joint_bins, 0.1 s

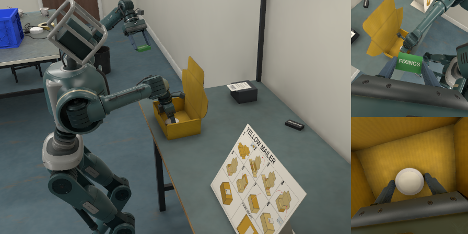R joints 97 -13 -119 74 -86 61 80, 449 127 21, 20 2 -98, 12 -99 0, 79. L joints 116 81 -72 114 -51 92 -18, 344 273 382, 25 -55 -79, -91 -41 0, 64. Torso joints 370. Base. Camera 196 -1635 1090, 13 85 -51, 98 -18 -4

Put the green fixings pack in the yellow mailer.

128 128 128 128 128 128 128 190 128 128 128 128 128 128 128 143 128 128 128 128
